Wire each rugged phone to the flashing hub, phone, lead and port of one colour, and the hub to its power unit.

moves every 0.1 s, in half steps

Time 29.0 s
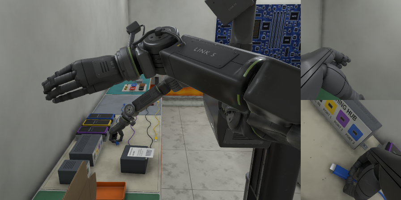C520 R452674545502600493402500478000t514532590i516544592m506537559r492534553l482533548e533587548 L461539367432556547566519572080t513510603i518411604m503411605r489410602l476412586e554533307

R506450504498506500500r500500498
R510432503496514502500m500500497r500500498l500500498
R514424505492526502500r500500498l500500498
R518426505488536503500m500500497r500500498e530430530
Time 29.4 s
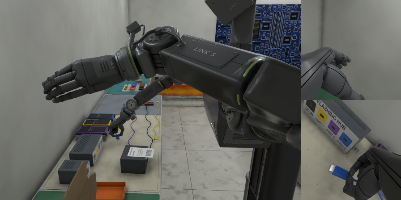C520 R453665546500600491401499486000t514532590i516544592m506537556r492534550l482534545e536580552 L461539367432556547566519572080t513510603i518411604m503411605r489410602l476412586e554533307

R518442505484542505500r500500498l500500498e523438523
R518460505480546505500m500500498r500501498e521452517
R518474505478548505500m500501498l500501499
R518480503478550505500l500501499
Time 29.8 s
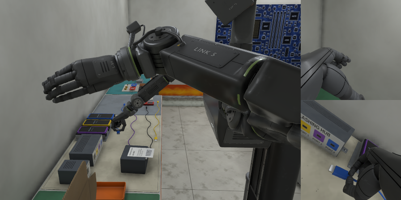C520 R455658546494598482401496510000t514532590i516544592m506537553r492534548l482534544e540571556 L461539367432556547566519572080t513510603i518411604m503411605r489410602l476412586e554533307

R518482503480550505500r499501499
R516484503482550505500l500501499
R514482505484550505500
R514482507486552507500r500501499
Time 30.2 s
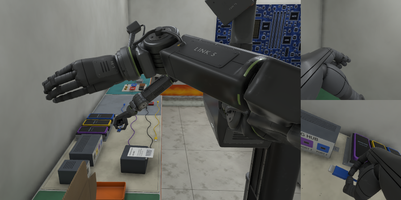C520 R458656547487596475407497536000t514532590i516544592m506538552r491535547l482535543e545572557 L461538367432556547566519572080t513510603i518411604m503411605r489410602l476412586e554533307

R514484507486552507500
R514484507488552507500
R514486505488552505500
R514486505490552503500
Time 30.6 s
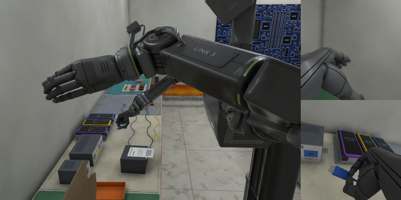C520 R459654548477594474420497560000t514532590i516544592m506538552r492536547l482535543e550573558 L461539367432556547566519572080t513510603i518411604m503411605r489410602l476412586e554533307

R514488503492548500500
R514488503492542500500
R512490501494532500500
R510494501496524500500
